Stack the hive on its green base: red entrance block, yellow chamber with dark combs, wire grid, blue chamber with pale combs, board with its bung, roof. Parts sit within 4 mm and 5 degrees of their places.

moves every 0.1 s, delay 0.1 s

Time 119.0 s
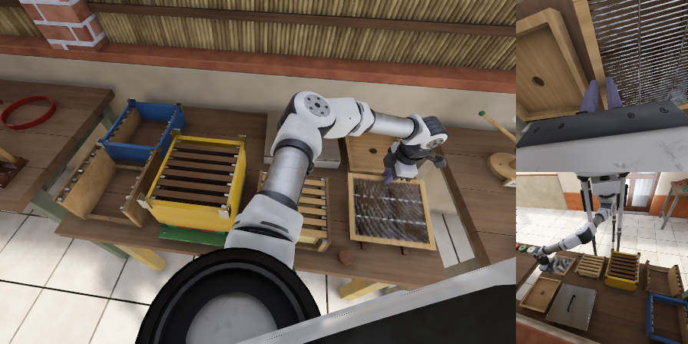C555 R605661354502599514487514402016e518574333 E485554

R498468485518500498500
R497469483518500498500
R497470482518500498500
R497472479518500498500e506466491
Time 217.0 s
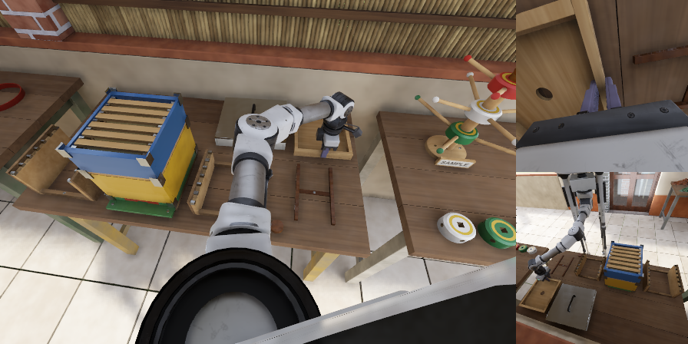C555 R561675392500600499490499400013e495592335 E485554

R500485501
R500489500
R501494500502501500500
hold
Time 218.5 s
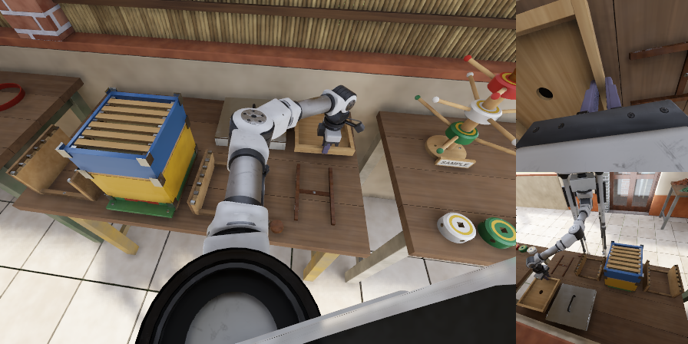C555 R561670392501600500490500401013e493590335 E485554

hold
hold
R498490500
R496480499
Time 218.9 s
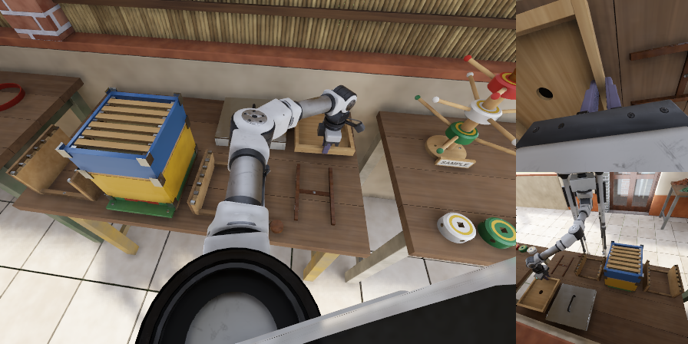C555 R561670392500600500490500401013e493589335 E485554

R491464498e483485503
R485454497
R477449495
R470451492
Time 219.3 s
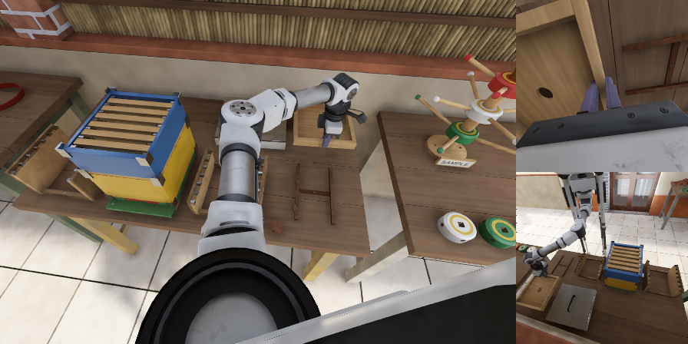C555 R557654391501600501490501401013e483581336 E485554

R462458490
R456464488501501501500
R451469487
R451471486
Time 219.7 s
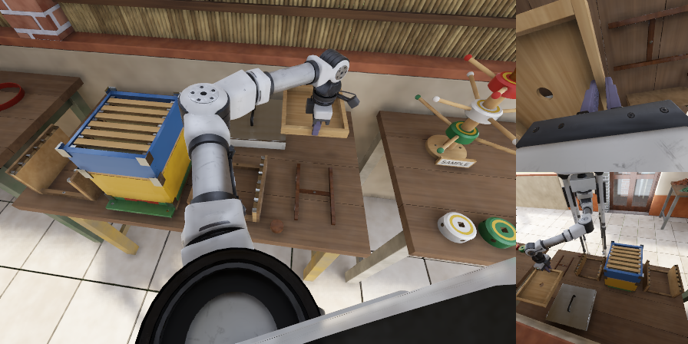C555 R541638387500600501489501401013e465572332 E485554

R450472487
R450472487
R450471487
R450471486
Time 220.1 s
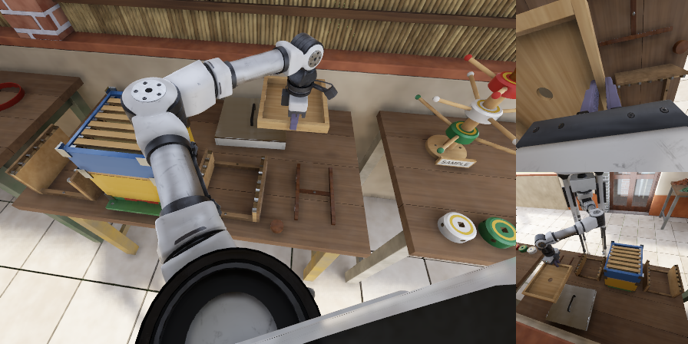C555 R520626381500600501489501401013e447565323 E485554

R451471486
R451471487501501500500
R451472487
R451472487
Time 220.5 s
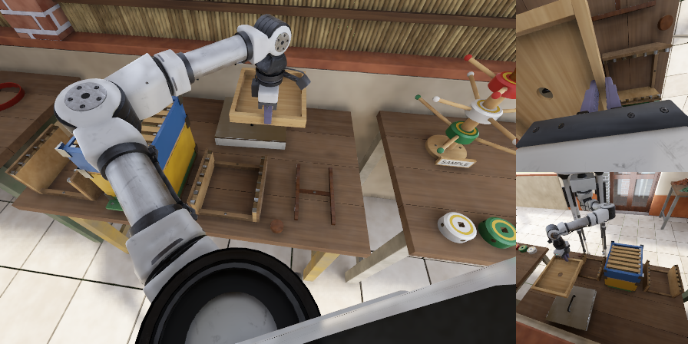C555 R500615376500600501488501401013e432559311 E485554

R450472487
R450472487
R449475487501500501500
R449479486e478497468
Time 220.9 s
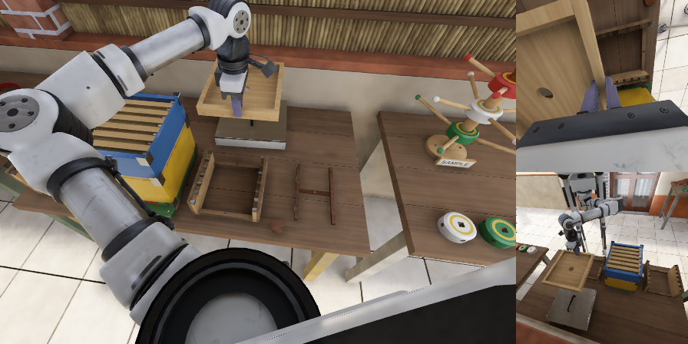C555 R479603370501600501488501401013e421555297 E485554

R447485485
R446490485
R445494485
R445496486
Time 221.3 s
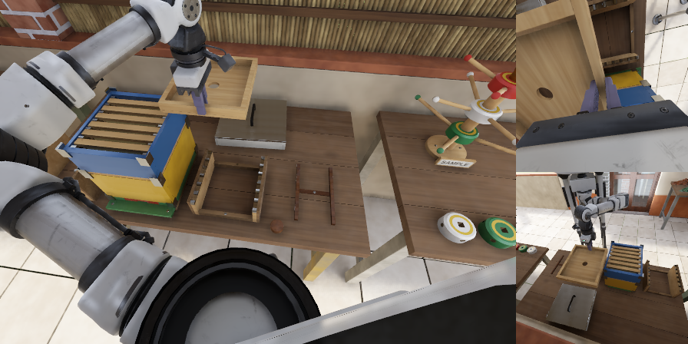C555 R457598364500600501488501401013e413556283 E485554

R444497486501500500500
R445497485e490494469
R445497485e493487468
R445496485502500501500
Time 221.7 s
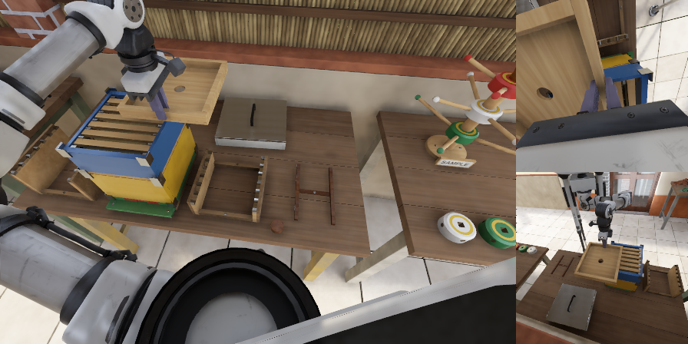C555 R434598358500600500487500401013e408554270 E485555

R449497486
R455497488
R469498492501500500500
R484498496
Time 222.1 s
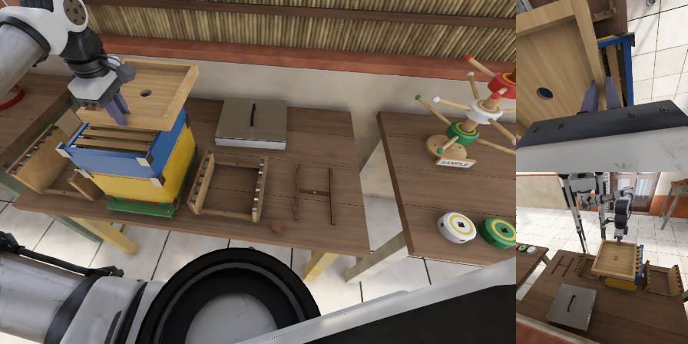C555 R413597352500600501487501401013e406554262 E485554

R494499499
hold
hold
hold
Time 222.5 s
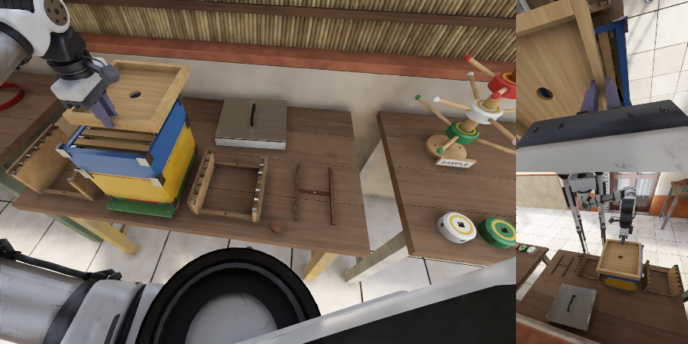C555 R410597352500600501487501401013e406555262 E485554

hold
R498499495
R493501489500500500500
R487502479499500499500
R483504473499500499500
R484506475499500498500
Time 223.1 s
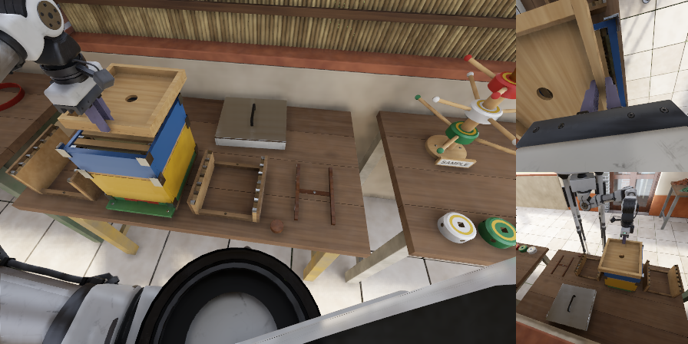C555 R407598346500600499487499401013e405555255 E485554

R489507483498500498500
R495508492
R498507498500500499500
R499505500
